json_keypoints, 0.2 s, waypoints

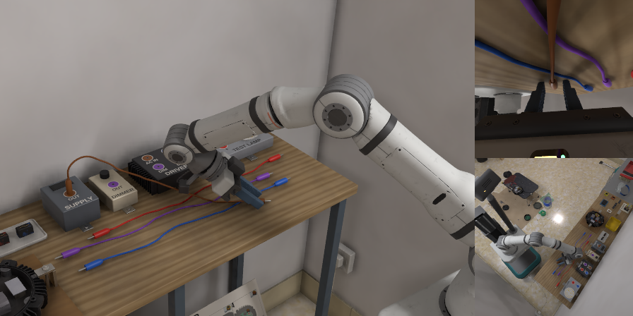R 523 236 15, -35 -67 -66, 88 -47 1, 30. Camera -402 916 850, 70 -47 -54, -54 -84 4
{"arm": {"points": [564.9, 316.8, 94.1, 501.0, 248.1, 15.3, 544.8, 224.8, 15.6]}}

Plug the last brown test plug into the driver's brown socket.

{"arm": {"points": [564.1, 316.0, 90.2, 513.4, 240.3, 11.4, 531.1, 231.0, 11.5]}}
